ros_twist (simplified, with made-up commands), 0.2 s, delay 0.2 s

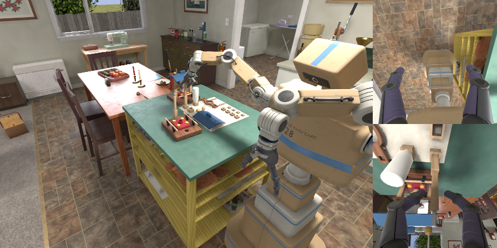R 138 -893 189, 4 -50 -86, 100 5 1, 39, tips 0 -28 146, 0 28 147. L 408 42 216, 0 0 -100, 0 -100 0, 126, tips 0 75 146, 0 -74 147. Base. Camera 892 342 768, -44 -72 -53, -85 53 -2

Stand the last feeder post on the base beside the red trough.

right_twist: {linear: {x: 0.001, y: -0.002, z: -0.111}, angular: {x: 0.02, y: 0.00, z: -0.05}}
right_gripper: {position: 0.022}
right_thumb: {thumb_x: 0.000, thumb_y: 0.022, thumb_z: 0.000}
right_index: {index_x: 0.000, index_y: -0.016, index_z: 0.000}
left_twist: {linear: {x: 0.000, y: 0.000, z: 0.000}, angular: {x: 0.00, y: 0.00, z: 0.00}}
left_gripper: {position: 0.126}
left_thumb: {thumb_x: 0.000, thumb_y: 0.000, thumb_z: 0.000}
left_index: {index_x: 0.000, index_y: 0.000, index_z: 0.000}
cmd_vel: {linear: {x: 0.000, y: 0.000}, angular: {z: 0.00}}
